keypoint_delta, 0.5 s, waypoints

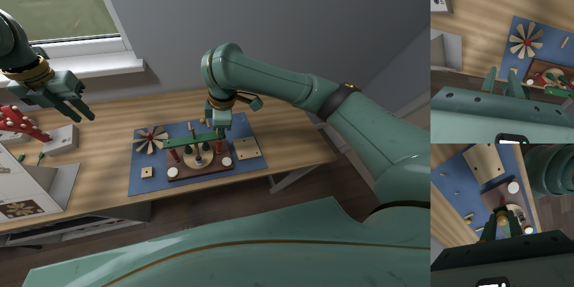R 17 376 279, 0 100 0, 0 0 -100, 25. L -377 309 279, 0 100 0, 98 0 21, 26. Base. Camera 568, 0 85 52, 100 0 0

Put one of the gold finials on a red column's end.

R500506500501500475499500524 L500500500
